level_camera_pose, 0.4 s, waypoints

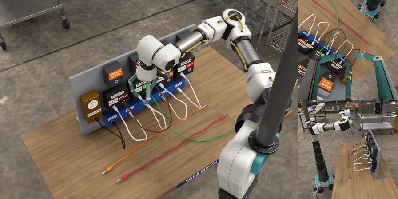R -36 1096 1051, -11 99 13, -74 1 -67, 40, tips 0 -26 199, 23 13 200, -23 13 200. Base. Camera 1492, -1 73 69, 100 1 0
R491774513489599513426501433040t500500500i500500500m500500500 B500500500

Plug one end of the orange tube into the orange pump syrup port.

R477800504489599505463501407040t500499500
